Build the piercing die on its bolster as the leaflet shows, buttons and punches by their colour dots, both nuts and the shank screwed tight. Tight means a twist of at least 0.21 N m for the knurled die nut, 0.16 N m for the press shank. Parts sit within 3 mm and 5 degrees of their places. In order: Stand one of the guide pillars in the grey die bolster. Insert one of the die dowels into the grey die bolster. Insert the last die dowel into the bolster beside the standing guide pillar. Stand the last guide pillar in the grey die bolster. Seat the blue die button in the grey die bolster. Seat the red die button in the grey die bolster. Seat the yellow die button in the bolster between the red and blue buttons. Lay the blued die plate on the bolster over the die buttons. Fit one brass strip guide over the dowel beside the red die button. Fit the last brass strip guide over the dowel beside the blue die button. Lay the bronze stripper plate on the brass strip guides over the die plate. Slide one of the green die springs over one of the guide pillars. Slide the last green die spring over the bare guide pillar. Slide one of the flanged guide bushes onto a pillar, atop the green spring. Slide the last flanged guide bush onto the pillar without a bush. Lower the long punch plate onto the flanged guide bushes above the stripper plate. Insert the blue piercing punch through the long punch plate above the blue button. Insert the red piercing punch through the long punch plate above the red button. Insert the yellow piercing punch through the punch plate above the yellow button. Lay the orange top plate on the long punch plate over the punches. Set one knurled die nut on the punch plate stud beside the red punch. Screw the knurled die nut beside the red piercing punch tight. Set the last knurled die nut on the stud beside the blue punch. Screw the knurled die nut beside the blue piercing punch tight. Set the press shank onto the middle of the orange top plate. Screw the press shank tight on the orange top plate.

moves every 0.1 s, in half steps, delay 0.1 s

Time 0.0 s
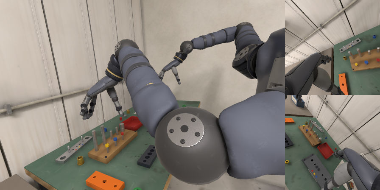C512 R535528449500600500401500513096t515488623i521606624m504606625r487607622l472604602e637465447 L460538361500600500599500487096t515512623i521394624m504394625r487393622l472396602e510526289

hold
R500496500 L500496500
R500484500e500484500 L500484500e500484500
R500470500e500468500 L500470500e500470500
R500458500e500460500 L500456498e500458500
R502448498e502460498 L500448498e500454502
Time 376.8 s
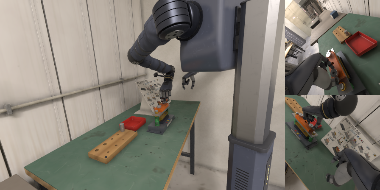C512 R581548505500600500402500521023t515520624i515573626m507544574r490541566l479539559e675463489 L528560467500600500547500588018t516476625i516431625m507455563r490457556l478458551e489486440

Lr500501503l500501503
L500500500500476500500i500499500m499500506r500501506l501501505e492528488
L500498498500436500500m499500505l501501504e480564469
L498500498500408500500i500499500m500501505r500501505l501501504
L496502499500400500500r500500502
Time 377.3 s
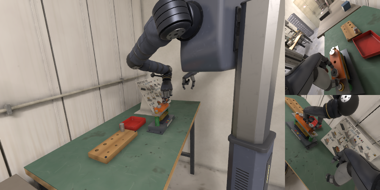C512 R581548505500600500402500521023t515520624i515573626m507544574r490541566l479539559e675463489 L529560467500600500517500599022t515479625i515428625m506456572r490459564l479461558e487492437

L498500500500400500500m500500502r500500502
L500500500500398500500l500500501
L500500500500398500500
L500500498502400500500
L500500498502400498500
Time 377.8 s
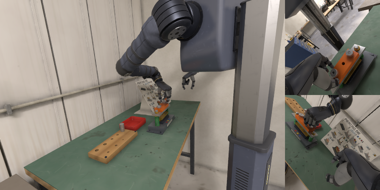C512 R581548505500600500402500521023t515520624i515573626m507544574r490541566l479539559e675463489 L528560467499600499436500577022t515479625i515428625m506456574r490460566l479461560e474500425

L498500498500398498500
L500500498500398498500e450524418
L502498498502400500500
L502498500502400500500
L502498498502400498500e485538423
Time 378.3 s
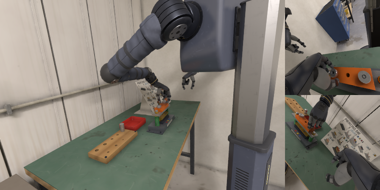C512 R581548505500600500402500521023t515520624i515573626m507544574r490541566l479539559e675463489 L528560467499600499400499492022t515479625i515428625m506456574r490460566l479461560e460505405

L502500498502412498500e512566425
L502498498502436498500e531572441
L504498501502454500500e560588449
L504500501502458502500e602614444
L502500500502458502500e630614443
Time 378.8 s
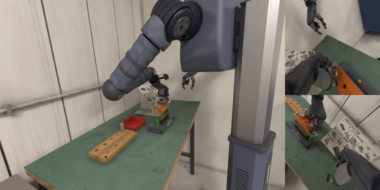C512 R581548505500600500402500521023t515520624i515573626m507544574r490541566l479539559e675463489 L528560467501600499433500426022t515479625i515428625m506456574r490460566l479461560e465522387

L500502498500470502500e601574464
hold
hold
L498500502
Lt500498500i500501500
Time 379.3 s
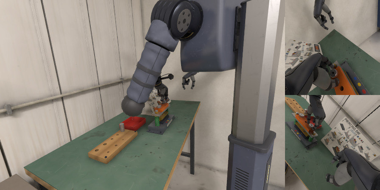C512 R581548505500600500402500521023t515520624i515573626m507544574r490541566l479539559e675463489 L528560467500600499447500415022t515479625i515428625m506456574r490460566l479461560e484538379

Lt500494500i500504500
hold
Lt500495500i500504500
Lt500495500i500504500
Li500504500
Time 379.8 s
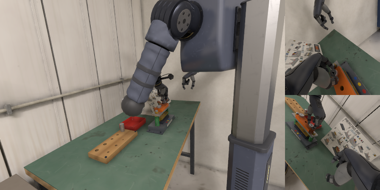C512 R581548505500600500402500521023t515520624i515573626m507544574r490541566l479539559e675463489 L528560467500600499447500415014t515473625i515432625m506456574r490460566l479461560e484537379

Lt500501500i500504500
L500500500500498500500t500496499i500503499m500500499
Lt500491497i501507498m500500497r500500498l500500498
Lt500487496i501510497r500500497l501500497
L500500500500502500500m500500497
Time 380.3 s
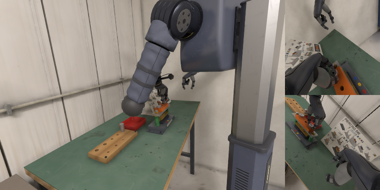C512 R581548505500600500402500521023t515520624i515573626m507544574r490541566l479539559e675463489 L528560467500600499447499415012t516472624i515434625m506456573r490459565l479461559e484538379

L500500500500532500500i501510497m500500497r500500497l501499497e506500511
L500500500500572500500m500500497r500500497
L500500500500594500500m500500497l500500498
L500500500500600500500m500500497r500500497l500500498
L500500500500602500500
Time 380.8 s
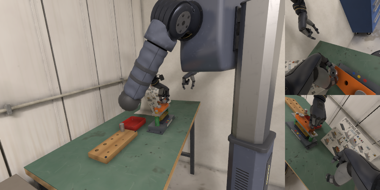C512 R581548505500600500402500521023t515520624i515573626m507544574r490541566l479539559e675463489 L528560467499600499411499454011t515471624i515434625m506456568r490460561l479460555e480534386

L500498500500602500500m500500497r500499497l500499498
L502498500498602500500e493444593
L502500500498602500500m500500497r500499498l500499498e488426596
L500500500500602500500e490410598
L500500500500602500500e503408595
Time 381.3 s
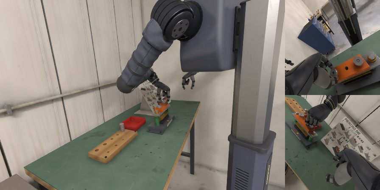C512 R581548505500600500402500521023t515520624i515573626m507544574r490541566l479539559e675463489 L528560467499600500412499547011t516471624i515434625m507456564r490459557l479459552e476519409

L500500500500602500500m500499499r499499499l500499499e520414588
L500500500500602500500
L500500498500602500500
L500500498500602502500
L498500498500602502500
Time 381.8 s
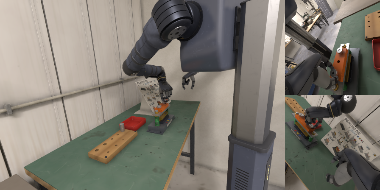C512 R581548505500600500402500521023t515520624i515573626m507544574r490541566l479539559e675463489 L528560467500600501488499599012t516471624i515434625m507455563r490458556l478458551e482500430

L498500498500600502500
L500500498500570500500
L498500498500530500500
L498500498
hold
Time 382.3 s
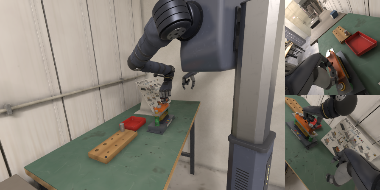C512 R581548505500600500402500521023t515520624i515573626m507544574r490541566l479539559e675463489 L528560467500600501547500588012t516472624i515435625m507455563r490458556l478458551e488495437

Lt500489498i502508499r500499499
Lt500495499i501504499
Lt500501500i500499500r500501500
Lt500502500i499498500r500501501
Lt500502500i500497500
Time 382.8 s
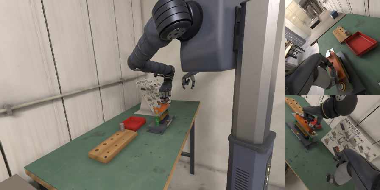C512 R581548505500600500402500521023t515520624i515573626m507544574r490541566l479539559e675463489 L528560467500600501547500588014t516474624i515434625m507455563r490458556l478458551e488494437

Lt500502500i500496500
Li500498500
hold
L500500500500498500500t500502500m500501503r500500502l500501502
L500500500500470500500t500502500i500499500m500501506l500501503
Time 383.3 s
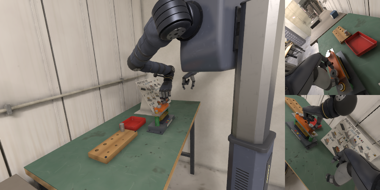C512 R581548505500600500402500521023t515520624i515573626m507544574r490541566l479539559e675463489 L528560467500600501547499589018t515476624i515430625m507455563r490458557l478458551e488495436

L500500500500428500500i500498500m500500507r500501506l501503504
L500500498500404500500m500500506r500501504l501502505
L498500500500400500500t500501500m500500506l500500503e458504475
L498500500500400500500m500500502r500500502l500500503e445488472
L498498500500398498500m500500502r500500502
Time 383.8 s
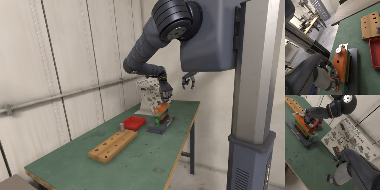C512 R581548505500600500402500521023t515520624i515573626m507544574r490541566l479539559e675463489 L528561467499600500475499597021t515478624i515428625m507456572r490459562l478460557e483498432

L500498498500398498500m500500502r500500502
L500500498500398498500r500500502l501500502
L500500498500398498500r500500502
L498500498500400500500e445524419
L500498500502400500500
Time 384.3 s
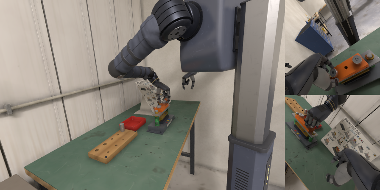C512 R581548505500600500402500521023t515520624i515573626m507544574r490541566l479539559e675463489 L528561467499600499406500535021t515478624i515428625m507456574r490459565l479461560e466501417

L500500500502398500500
L500500498502398498500e467518424
L505498497502400498500e495556417
L504498499502418498500e519576426
L502498500502440500500e536576444
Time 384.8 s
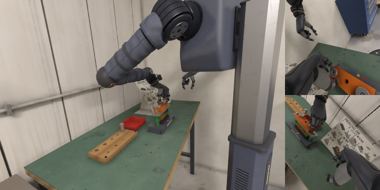C512 R581548505500600500402500521023t515520624i515573626m507544574r490541566l479539559e675463489 L528560467500600498416499445021t515478624i515428625m507456574r490459566l479461560e458509396

L504498503502454502500e568596447
L504500503502458502500e610618441
L500502500502460502500e628610445
L497500495502474502500e589564465
L498500498500490502500
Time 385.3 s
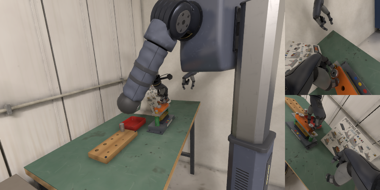C512 R581548505500600500402500521023t515520624i515573626m507544574r490541566l479539559e675463489 L528560467501600499446500416021t515478624i515428625m507456574r490459566l479461560e480535381

hold
hold
L500500500t500497500i500502500
Lt500495500i500503500
Li500503500
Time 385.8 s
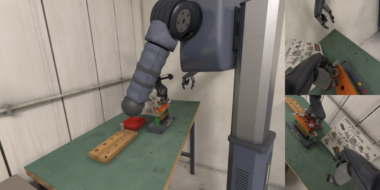C512 R581548505500600500402500521023t515520624i515573626m507544574r490541566l479539559e675463489 L528560467500600499448499415019t515477624i515429625m507456574r490459566l479461560e484538379

Lt500496500i500503500
Lt500496500i500503500
L500500500t500496500i500503500
Lt499500500i500499500
Lt500496499i501503499m500500499l500500499
Lt500492497i501508498m500500497r500500497l500500497
Lt501489497i501511498
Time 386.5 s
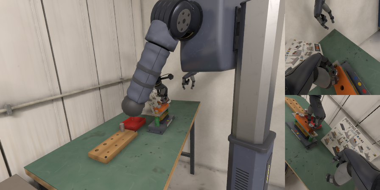C512 R581548505500600500402500521023t515520624i515573626m507544574r490541566l479539559e675463489 L528560467500600499448499415013t515472625i515432625m507456574r490459566l479461560e484538379

L500500500500506500500m500500497r500500497l501500497
L500500500500538500500m500500497r500500497l501499497e501498515
L500500500500578500500m500500497
L500500500500598500500m500500497r500500497l500500498
L500500500500602500500m500500497r500500497l500500498
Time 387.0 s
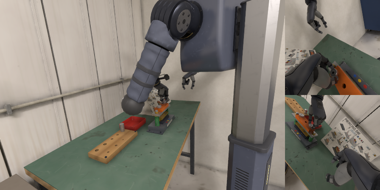C512 R581548505500600500402500521023t515520624i515573626m507544574r490541566l479539559e675463489 L528560467500600499432499427012t515471624i515433625m507456570r490459561l479460555e482536383

L500500500500602500500
L500500500500602500500m500500497r500499497l500499498
L500500498500602500500e489440590
L500500498500602500500t500490497m500500497e486422595
L500500500498602500500m500499498r499499499l500499499e492410596
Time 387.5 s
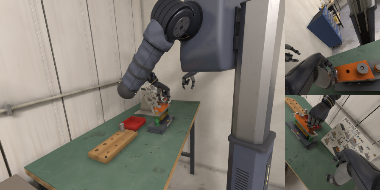C512 R581548505500600500402500521023t515520624i515573626m507544574r490541566l479539559e675463489 L528560467499600500403499524012t515471624i515434625m507456565r490459557l479459552e477523405

L500500498498602500500e509412594
L498500498500602500500e524418583
L498500498500600500500
L498500498500600500500
L498500498500602500500
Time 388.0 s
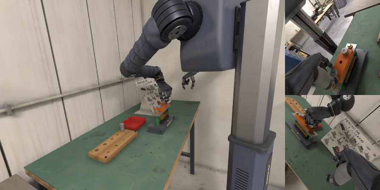C512 R581548505500600500402500521023t515520624i515573626m507544574r490541566l479539559e675463489 L528560467499600500464499593012t514472624i515434625m507455563r490458556l478458551e480501428

L498500498500602500500
L498500498500596500500
L498500498500564500500
hold
hold
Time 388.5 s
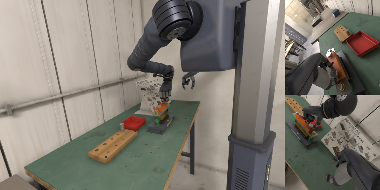C512 R581548505500600500402500521023t515520624i515573626m507544574r490541566l479539559e675463489 L528560467500600501546500589013t515473624i515435625m507455563r490458556l478458551e488495436

hold
Lt501494499i501504499
Lt500499500i500501500
Lt500501500i500499500
Lt500502500i500497500
L500502500500500500500t500503500i500496500
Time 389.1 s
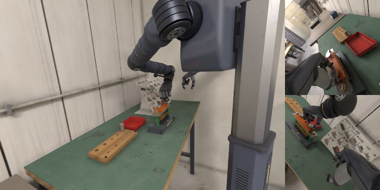C512 R581548505500600500402500521023t515520624i515573626m507544574r490541566l479539559e675463489 L528560467500600501547500588016t514475624i515434625m507455563r490458556l478458551e488494437

Li500496500
hold
Li500498500m500501504r500500502l500501503
L500500500500480500500t501501500m500500506r500501506
L500500500500440500500m499500506r500500505l501502506
L500500500500410498500i500499500m499500506r500501503
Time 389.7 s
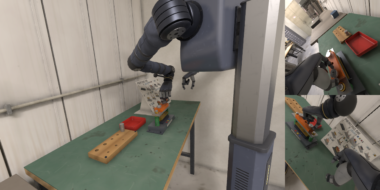C512 R581548505500600500402500521023t515520624i515573626m507544574r490541566l479539559e675463489 L528561467499600500542500591020t515477624i515429625m507456566r490459559l478459553e488495436

L498500500500400498500m500501505r500500502l500500503e461514473
L498500500500398500500m500500502r500500502l500500502e446492472
L498498500500398500500m500500502r500500502
L500498498500398500500r500500502
L500500498500398498500r500500502l501500501
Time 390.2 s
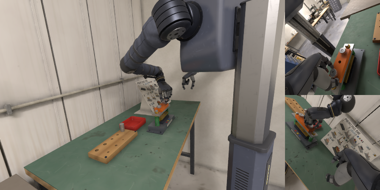C512 R581548505500600500402500521023t515520624i515573626m507544574r490541566l479539559e675463489 L528561467499600500454499589021t515478624i515428625m506456572r490459564l478461558e477498429

L500500498502398498500m500500501
L500500498502398498500r500501501
L500498500500398498500e449522420
L500498500500398498500
L500500498502400500500
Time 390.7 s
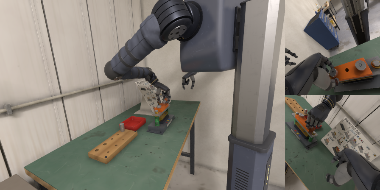C512 R581548505500600500402500521023t515520624i515573626m507544574r490541566l479539559e675463489 L528561467499600499401499513021t515478624i515428625m506457574r490460566l479461559e462503409

L502500498502402500500e478526428
L504498499502412498500e505560427
L502498498502434498500e523568439
L504498501502454500500e552588446
L504498503502460502500e594616442
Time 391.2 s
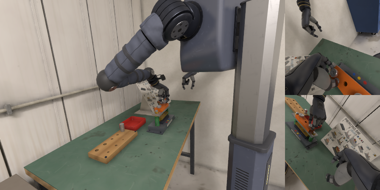C512 R581548505500600500402500521023t515520624i515573626m507544574r490541566l479539559e675463489 L528561467501600499424500435021t515478624i515428625m506457574r490460566l479461559e460514391

L502500500502460502500e623622440
L498502498500466502500e614590452
L496502497500480502500
L498500500
hold
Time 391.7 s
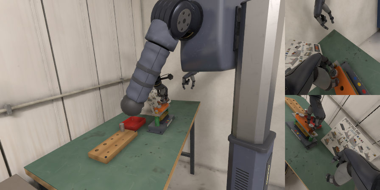C512 R581548505500600500402500521023t515520624i515573626m507544574r490541566l479539559e675463489 L528561467501600499448500415021t515478624i515428625m506457574r490460566l479461559e484537379

hold
Lt500495500i500504500
hold
Li500504500
Lt500496500i500504500
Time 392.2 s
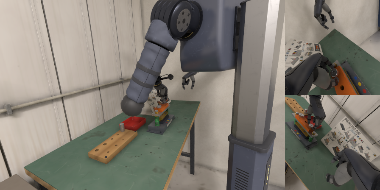C512 R581548505500600500402500521023t515520624i515573626m507544574r490541566l479539559e675463489 L528561467500600499448500415016t515475624i515430625m506457574r490460566l479461559e484537379

Lt500496500i500504500
Lt500501500i499500500
Lt500497499i500504499
Lt500492498i501508498m500500497r500500497l500500498
Lt501489497i502511497
Lm500500497r500500497l501500497
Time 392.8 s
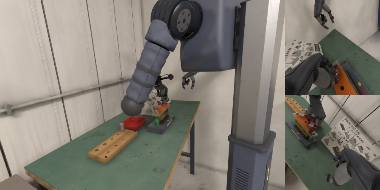C512 R581548505500600500402500521023t515520624i515573626m507544574r490541566l479539559e675463489 L528561467500600499448500415013t515472624i515433625m506456573r490460565l479461559e484537379

L500500498500516500500t500489497m500500497r500500497e509506504
L500500498500556500500i501510498m500500497l501499498e497496524
L502500500500588500500m500500497r500500497l500500498
L500500500500600500500m500500497l500500498
L500500500500602500500m500500497r500499497l500500498
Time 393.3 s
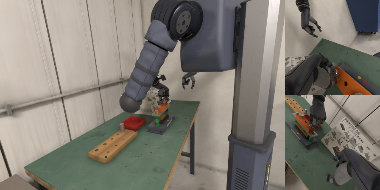C512 R581548505500600500402500521023t515520624i515573626m507544574r490541566l479539559e675463489 L528561467499600499415499447011t515471624i515433625m506456568r490460560l479460555e482535385

L500500500500602500500
L500500500500602500500i502511497m500500497r500499498l500499498e492448588
L500500498498602500500e487430593
L500500498498602500500e488414598
L500500500500602500500t502489498m500499499r500499499l500499499e498410596
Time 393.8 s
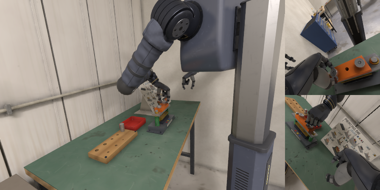C512 R581548505500600500402500521023t515520624i515573626m507544574r490541566l479539559e675463489 L528561467499600500408499540012t514472624i515434625m507456564r490459557l478459552e476521407

L498500498500602500500e514414589
L498500498500602500500e528420579
L498500498500600500500i501509498r500499499e539436567
L498502498500600500500
L498502498500602500500
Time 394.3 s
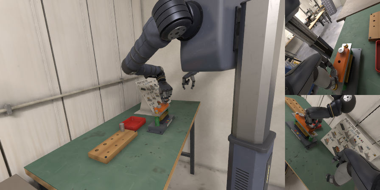C512 R581548505500600500402500521023t515520624i515573626m507544574r490541566l479539559e675463489 L528561467499600501480499598012t515472624i515434625m507455563r490458556l478458551e481499430

L498502500500602500500
L498500500498586500500e525486519
L498500498498546502500
hold
hold
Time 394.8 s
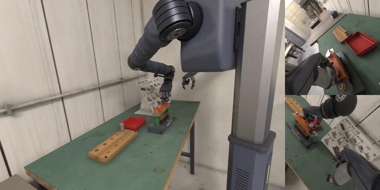C512 R581548505500600500402500521023t515520624i515573626m507544574r490541566l479539559e675463489 L528561467499600500547500588013t516472625i515435625m507455563r490457556l478458551e488494437

hold
Lt501493498i501505499
Lt500499500i500501500
Lt500501500i500499500
Lt500502500i500497500
L500502500500500498500t500503500i500496500
Lt500504500i500495500m500500502r500501501l500501501
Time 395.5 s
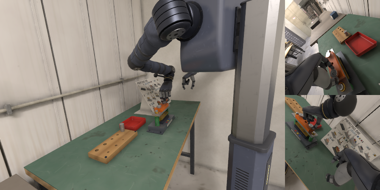C512 R581548505500600500402500521023t515520624i515573626m507544574r490541566l479539559e675463489 L528561467499600500547500588016t515475625i515433625m507455563r490457556l478458551e488494437

Li500497500m500501506r500503503l500502504
Li500498500r500502506l500501503
Lm500500506l501502503
Lm500500506r500500503l501501504
L498500500500482500500r500500502l501501504
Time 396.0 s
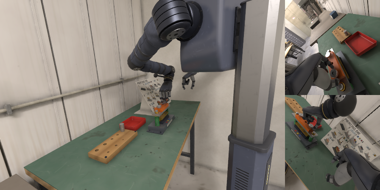C512 R581548505500600500402500521023t515520624i515573626m507544574r490541566l479539559e675463489 L528561467500600500547500588022t515479625i515428625m507456569r490460561l478460555e488494437

L500500500502442500500r500500502l500499503
L500500500502408500500r500500502l500500502
L498500500500394500500r500500502
L498500500498392500500r500500502e449512461
L500500498500392498500
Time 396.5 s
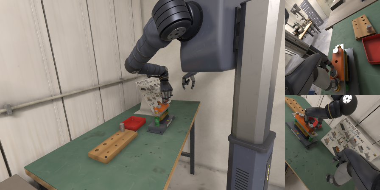C512 R581548505500600500402500521023t515520624i515573626m507544574r490541566l479539559e675463489 L528561467499600501490499599022t515479625i515428625m507456574r490460564l478461559e483498432

L500498500502392498500
L500500498500392498500
L500500498500392498500e439532418
L498500498500392500500
L498498500500392500500
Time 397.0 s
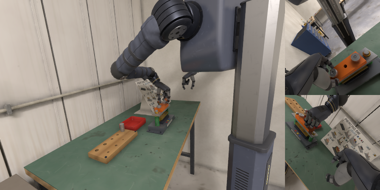C512 R581548505500600500402500521023t515520624i515573626m507544574r490541566l479539559e675463489 L528561467499600499410499543022t515479625i515428625m507456574r490460566l478461559e467504416

L500498500502394498500
L502500498502398498500e474532417
L505500497502398498500e510572412
L506498499502402500500e553608411
L504496501504422501500e598626420
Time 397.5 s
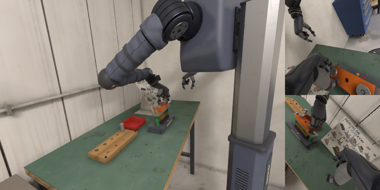C512 R581548505500600500402500521023t515520624i515573626m507544574r490541566l479539559e675463489 L528561467500600498415499448022t515479625i515428625m507456574r490460566l478461559e460514393

L502498502504442501500e635624432
L500500502502450502500e654606446
L500500500499452504500e658580459
L498500500500450502500e664558467
L496502499500464502500e617532479
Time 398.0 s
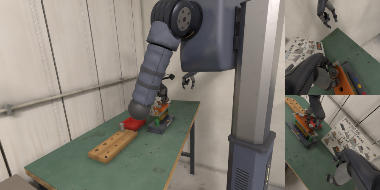C512 R581548505500600500402500521023t515520624i515573626m507544574r490541566l479539559e675463489 L528561468502600500454501411022t515479625i515428625m507456574r490460566l478461559e495543377

hold
L498498500500498502500
hold
hold
hold
